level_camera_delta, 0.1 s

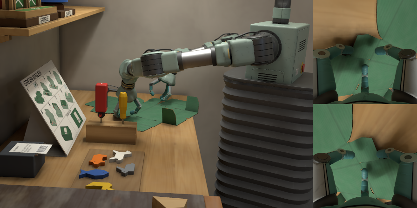R 35 551 2077, -40 91 -10, 91 40 4, 55, tips 0 -34 135, 33 19 136, -30 17 135. L -124 551 1796, -12 91 39, -45 -40 80, 55, tips 0 34 135, 32 -19 136, -30 -17 135. Base. Camera 1438, 1 27 96, 100 -5 0

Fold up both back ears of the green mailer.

R497480493495498503497t500500500i495497499m500500500 L505481507505502498497t500500500i495503498m500500500 B500500500
